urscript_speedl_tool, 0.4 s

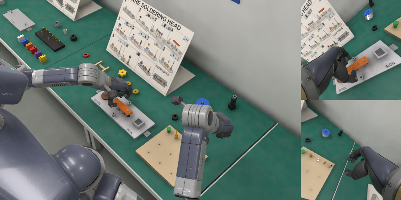R 193 905 653, 0 100 0, 74 0 67, 30, tips 15 24 124, 24 69 125, 6 69 125, -10 40 66, -22 39 59. L -123 1034 920, 1 100 -2, -75 -1 -66, 27, tips 18 -18 112, 16 -78 116, 5 -43 83, -10 -40 66, -22 -39 60. Base. Camera 1097, 0 74 67, 100 0 0

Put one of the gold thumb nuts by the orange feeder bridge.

speedl(in_tool([0.000, 0.000, 0.000, 0.00, 0.00, 0.00]), a=5) # right
rq_move(174) # right
set_thumb([0.000, 0.000, 0.000]) # right
set_index([0.000, 0.000, 0.000]) # right
set_middle([0.000, 0.000, 0.000]) # right
set_ring([0.000, 0.000, 0.000]) # right
set_little([0.000, 0.000, 0.000]) # right
speedl(in_tool([0.000, 0.000, 0.000, 0.00, 0.00, 0.00]), a=5) # left
rq_move(0) # left
set_thumb([-0.007, 0.051, 0.006]) # left
set_index([0.015, -0.045, 0.003]) # left
set_middle([0.001, -0.129, 0.064]) # left
set_ring([0.000, 0.000, 0.000]) # left
set_little([0.000, 0.000, 0.000]) # left
set_base([0.000, 0.000, 0.000])
